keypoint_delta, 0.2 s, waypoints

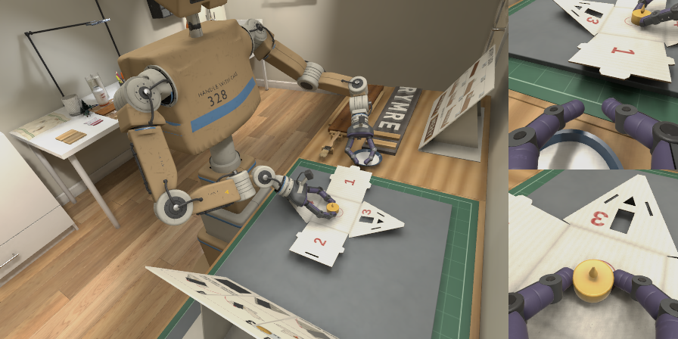R 146 658 614, 84 53 -14, -16 0 -99, 32, tips 0 -25 146, 0 24 146. L 292 646 813, -17 48 -86, -98 0 19, 15, tips 0 16 146, 0 -16 146. Base. Camera 1529, -9 61 79, 99 14 0

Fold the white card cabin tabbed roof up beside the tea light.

R501500500497499485502499514t500508498i500488496 L500502498508499499490499502t500497498i500505498 B500500500
